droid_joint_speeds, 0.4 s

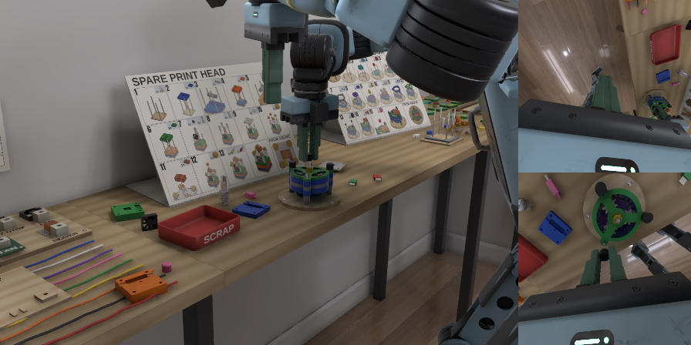R joints 99 11 -89 98 -100 91 -47, 414 20 119, 0 0 -100, -72 -70 0, 15. L joints 108 70 -66 115 -80 111 -99, 401 369 301, 1 0 -100, 56 -83 1, 0. Torso joints 465. Base. Camera 211 1106 429, 26 -92 -30, -96 -27 0

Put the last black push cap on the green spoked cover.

[0.00, -0.02, 0.00, -0.01, 0.00, 0.00, 0.01, 1.00, -0.01, 0.02, 0.00, 0.00, 0.00, -0.01, -0.02, 1.00, 0.000, -0.002, 0.006, 0.015]
